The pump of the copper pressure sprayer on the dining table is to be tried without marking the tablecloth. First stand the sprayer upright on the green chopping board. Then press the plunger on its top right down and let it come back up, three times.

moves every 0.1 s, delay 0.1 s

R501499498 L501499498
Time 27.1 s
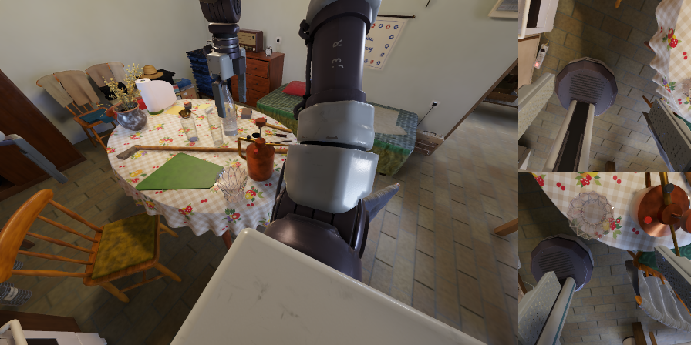C547 R482565381500600500546500589104e529490340 L407562290500600500546500589104e441484227

R503501501501500502500
R506504505502500504500e513502501
R513509512504500507500e528508503
R520513518506500511500e544518508
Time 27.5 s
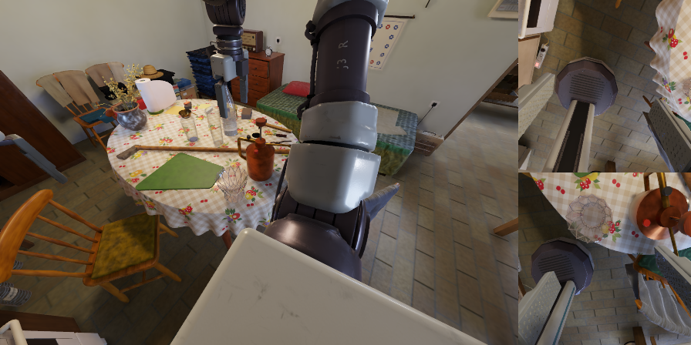C547 R484567383497600502546500589104e532491340 L407562290500600500546500589104e441484227

R525517523507500514500
R527519525508500516500
R527520526509500517500
R527519527509500517500
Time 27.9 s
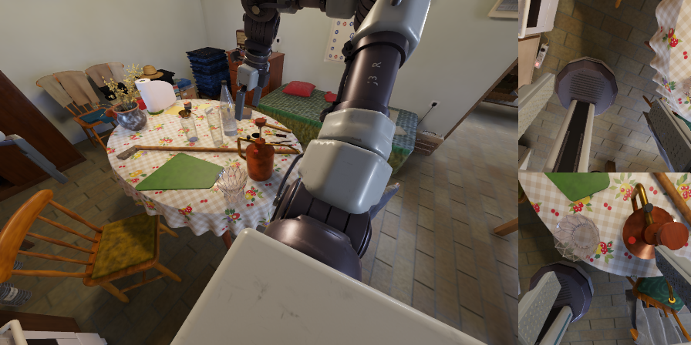C547 R494574393477597511546501589104e553501343 L407562290500600500546500589104e441484227

R527518526509500516500e549548498
R526518526509500516500e543543492
R526517525509501515500 L500500498
R526516524509501514500
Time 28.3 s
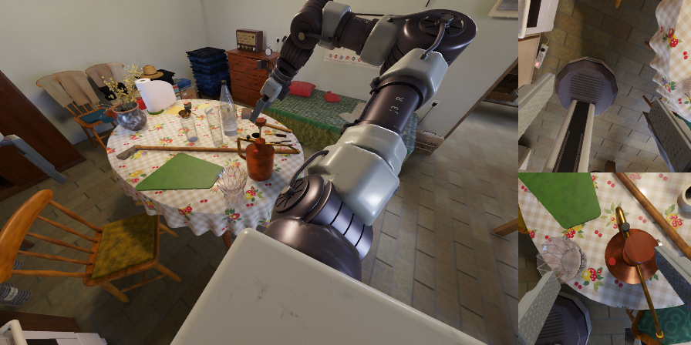C547 R504582404455586522545501589104e575521342 L406562290500600500546500589104e440484227

R523513519507501512500
R517509514505500509500
R510505507503500505500
hold
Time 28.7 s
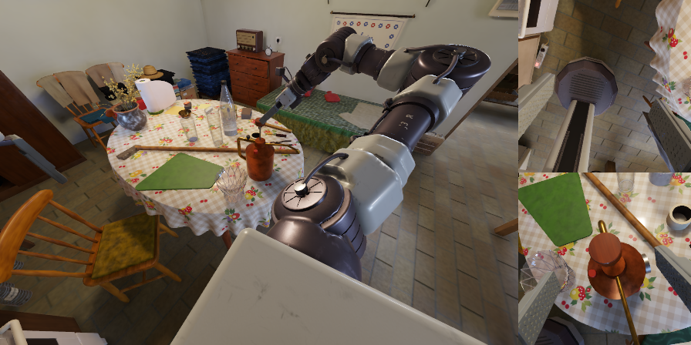C547 R511587412442576529545500589104e585531337 L406561290500600500546500589104e440484227

R501499499
L500499498
hold
hold
hold
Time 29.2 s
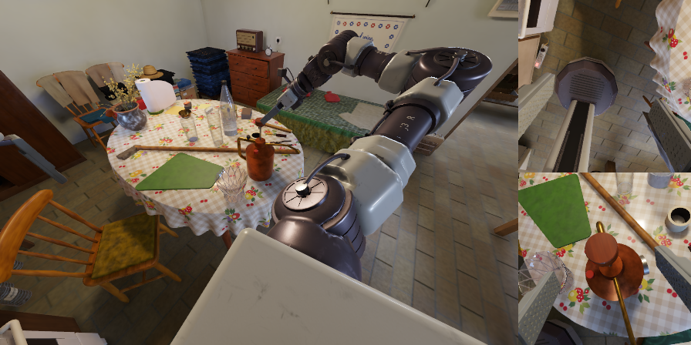C547 R512587412442576530546500589104e587532337 L406562290500600500546500589104e441484227

R501498498
R501498497
hold
R501498498
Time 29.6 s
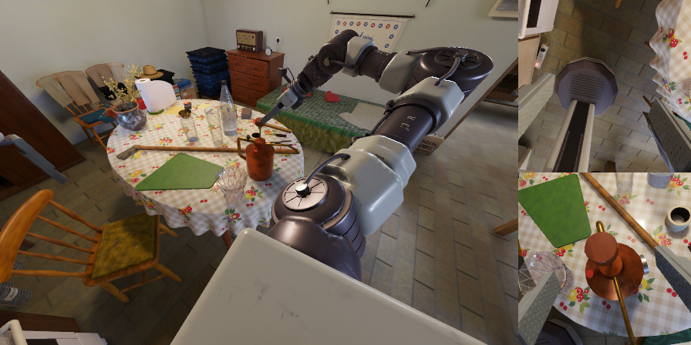C547 R512587412442576530546500589104e587532336 L406562290500600500546500589104e440484227

hold
hold
R496505500500500500461
R490511503
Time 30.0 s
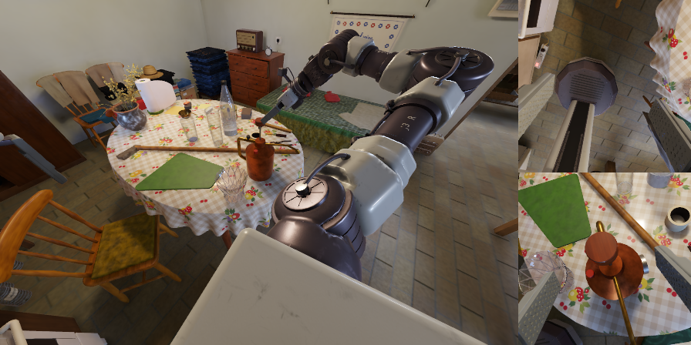C547 R512587412442576530546500589104e587532336 L406561290500600500546500589104e440484227

R483519506
R478525508
R478527508
R481523507
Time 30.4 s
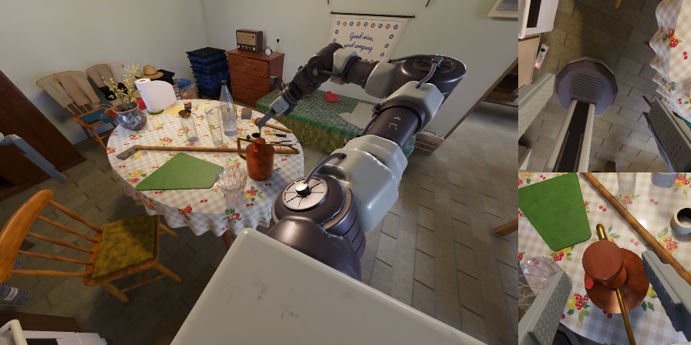C547 R505596415442576530546500589072e583536341 L406562290500600500546500589104e440484227

R486517505
R490512504
R495505502
hold
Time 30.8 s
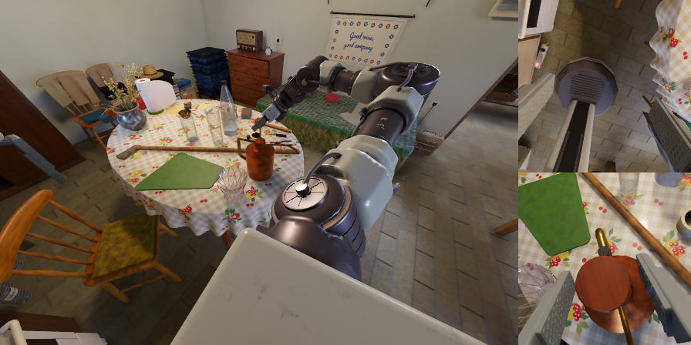C547 R499603418442576530546500589065e579540346 L406561290500600500546500589104e441484227

R500499498
R501499498500500501460
R501499498500500501460
R501498499500500500460
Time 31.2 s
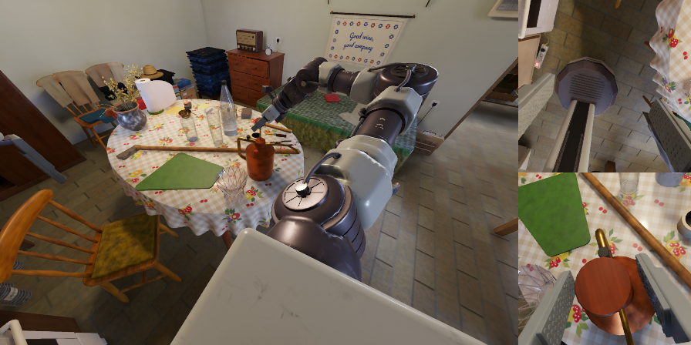C547 R499603418441575530546500589061e579540346 L406561290500600500546500589104e441484227

R500498498500500500460
R500499498500500500460
R500499498500500500490
R500499498500500500490
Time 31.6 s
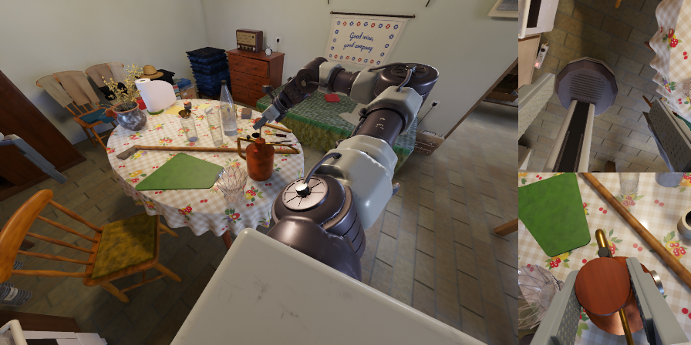C547 R499603418441575530546500589044e579540346 L406561290500600500546500589104e441484227

R500499498500500500490
hold
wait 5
R500494498
R500489498
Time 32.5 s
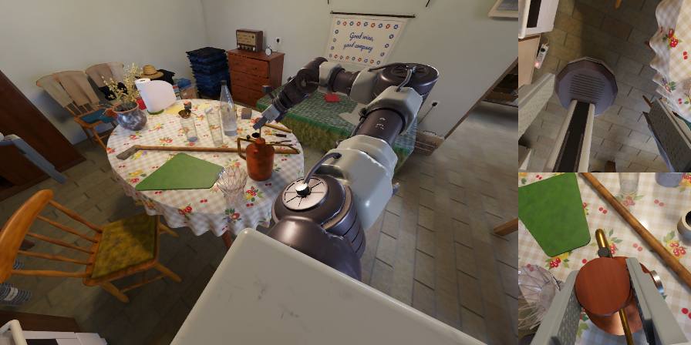C547 R499603418441575530546500589043e579540346 L406561290500600500546500589104e440484227

R500480498
R500470498
R501466498
R504466495
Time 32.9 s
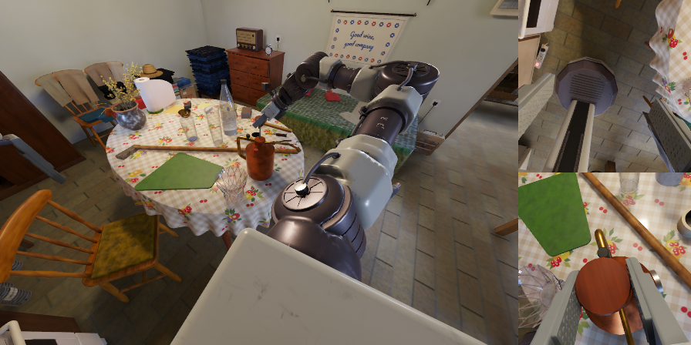C547 R499600417442576529546501589043e579539345 L406561290500600499546501589104e441484225

R504476495
hold
hold
hold
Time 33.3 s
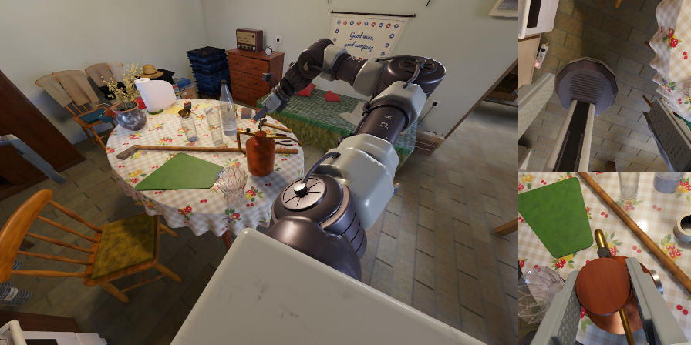C547 R500593417442576529546501589043e579537345 L406561290500600500546500589104e441483226

hold
hold
hold
R501490495
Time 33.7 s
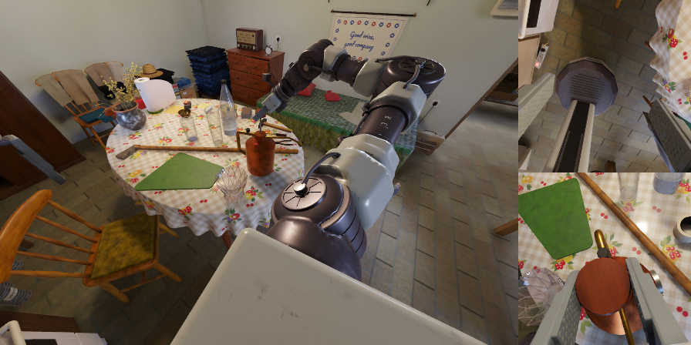C547 R499594417442576530546501589043e579537344 L406561289500600499546500589104e441483225

R501490495
R501490495
hold
hold
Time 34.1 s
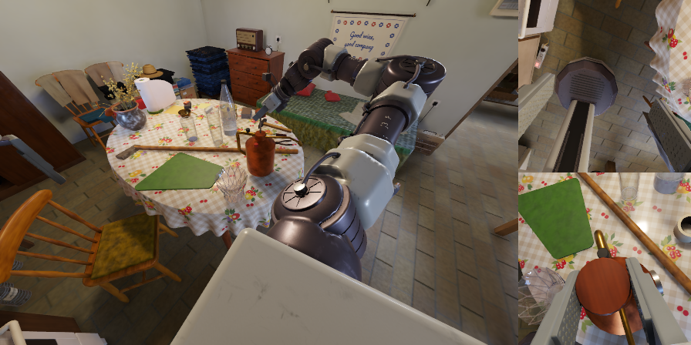C547 R499593417442576529546501589043e579537344 L406561290500600499546500589104e441483225

R495490497
R487489498
R476488500
R466486501501500501500
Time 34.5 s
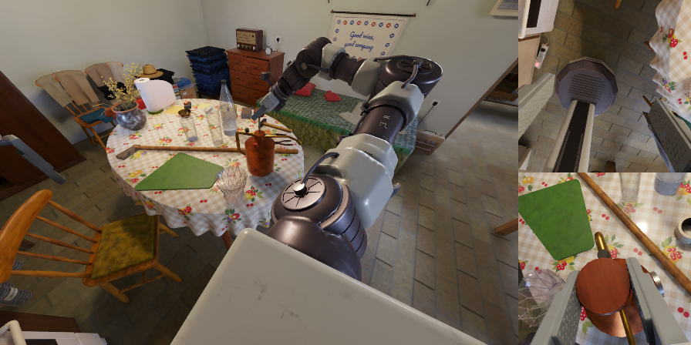C547 R497593417442576530546500589043e577537346 L406561290500600499546500589104e440484226

R456485502
R450484503
R447486502
R447489500e439548530
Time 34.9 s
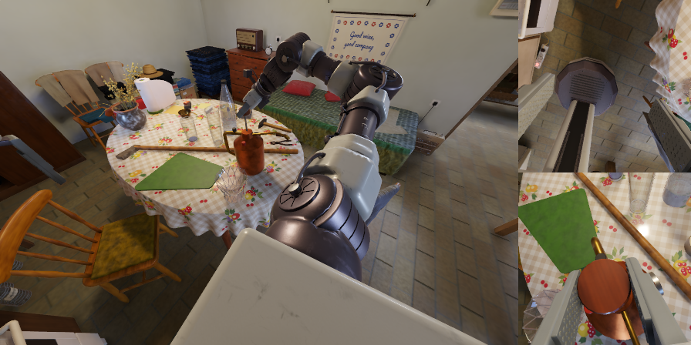C547 R480591419443576530546500589043e565545356 L406561290500600499546500589104e441484226

R447490497e439533522
R446488496e442514516
R446487495e448501511
R447488494e453493508
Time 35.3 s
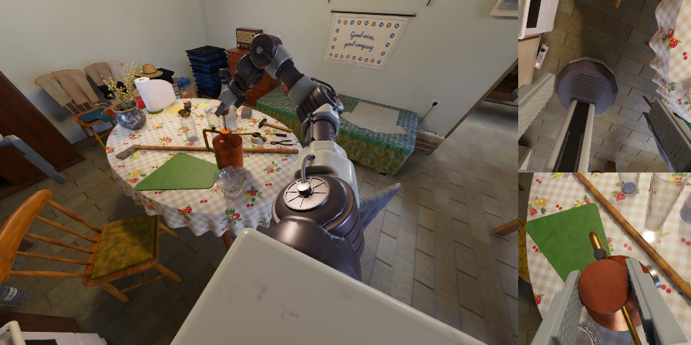C547 R459591420442576530546500589043e542558364 L407562289500600499546501589104e441483225

R447488493e458489505
R448489493e457488502 Le500504507
R449489493e455489500 Le500504507
R452489492e455489498
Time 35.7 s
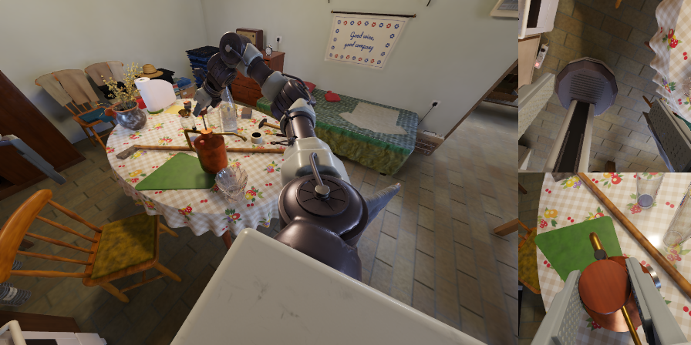C547 R437591420443576530546500589043e525555367 L407562289500600500546500589104e442483225

R455489490
R457488488
R460488488
R461489488
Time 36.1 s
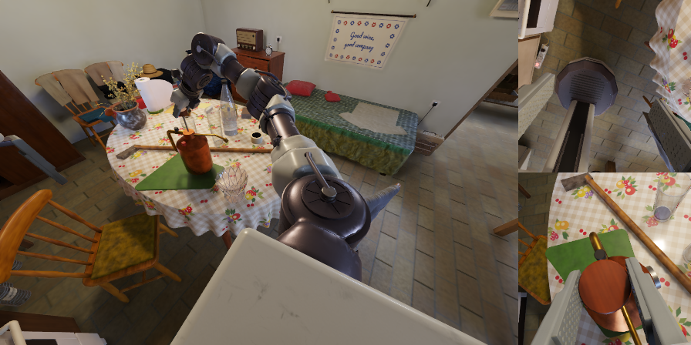C547 R418591418443576530546500589043e508552365 L407562289500600499546500589104e442483225

R463491489
R467494490
R476501491
R485507492
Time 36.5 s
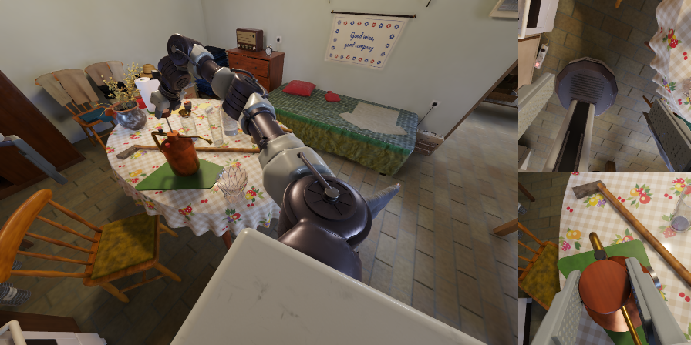C547 R402591415442576530546500589043e493550361 L407562289500600499546500589104e442483225

R495511494
R501510496
R504506496
R504502496
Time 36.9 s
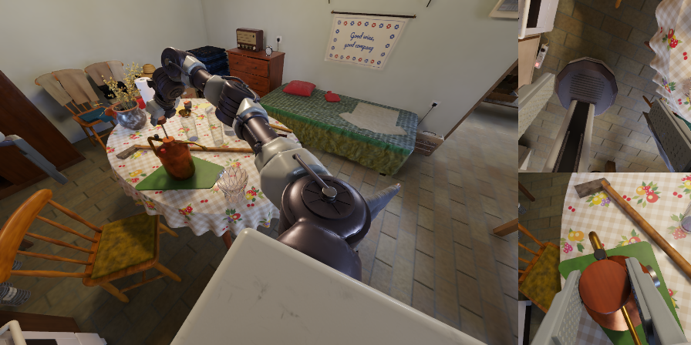C547 R397599414442576530546500589043e490554360 L408562290500600499546500589104e443483225

R504505495
R503508497
R503509497
hold
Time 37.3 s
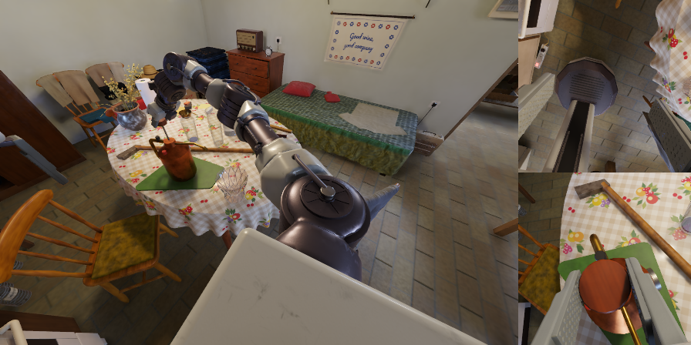C547 R397599415441575531546500589043e490555362 L407562290500600500546500589104e442483227

hold
hold
R504499497
R502499497499500499518
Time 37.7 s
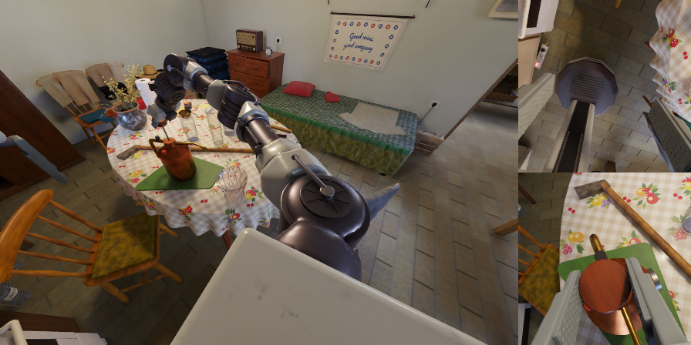C547 R396600415441574531546500589043e490556362 L407562290500600500546500589104e441484227

R502500497
hold
R503500498500500499500
hold
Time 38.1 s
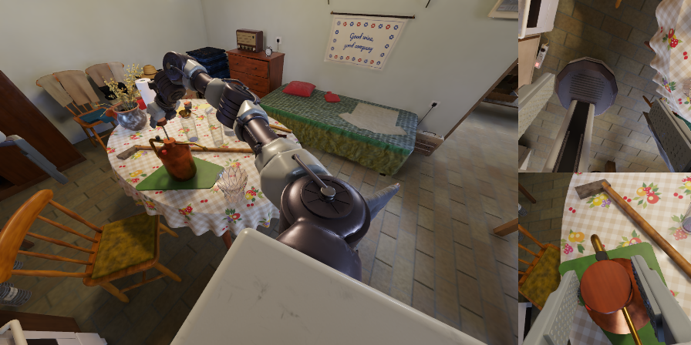C547 R396599415441575530546500589058e489555361 L407562290500600500546500589104e442484227

hold
hold
R502494497
R502488496
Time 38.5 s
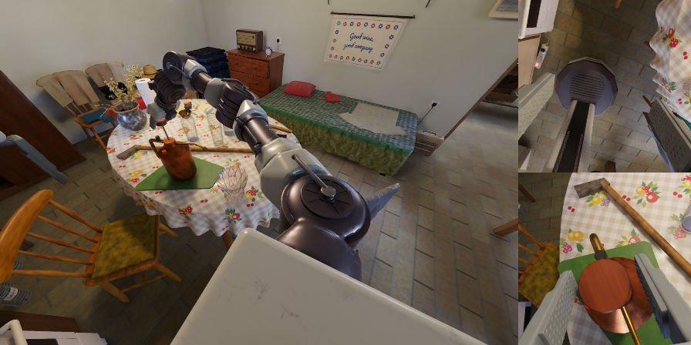C547 R397599415442575530546500589061e489555361 L407562290500600500546500589104e442484227

R502479496
R503474495
R502476496
R502482497
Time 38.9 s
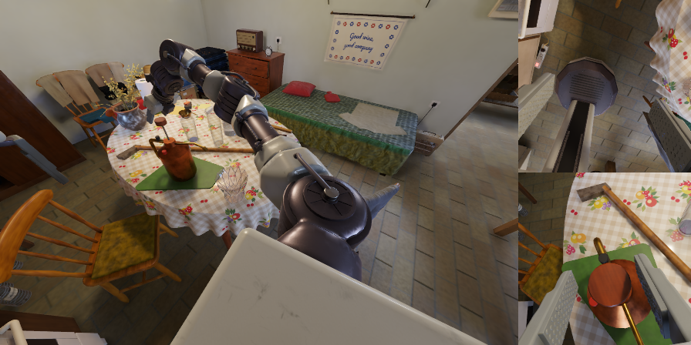C547 R397591414441575530546500589061e489551361 L407562290500600500546500589104e442484227

R502491497
hold
R501499498
R501499498500500500460
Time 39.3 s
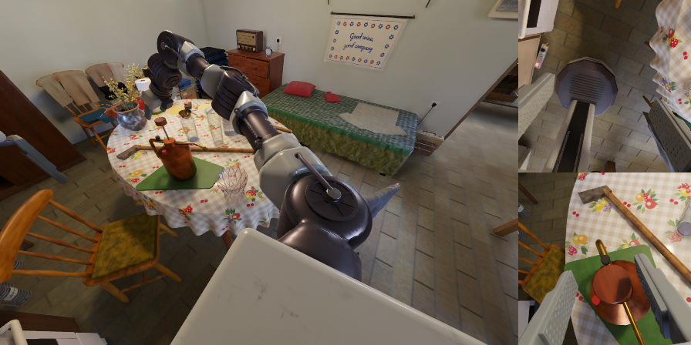C547 R398588414442575530546500589061e488548361 L407562290500600500546500589104e442484227

R501498498500500500460
R501498497500500500460
R501498497500500500460
R501499498500500500463
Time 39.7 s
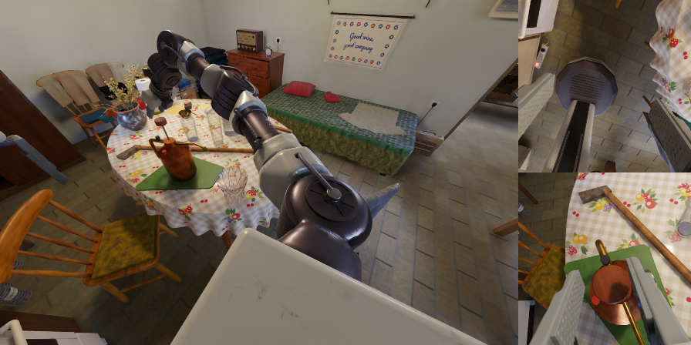C547 R397588414442576530546500589040e488548360 L407562290500600500546500589104e442484227

R501499498
hold
hold
hold
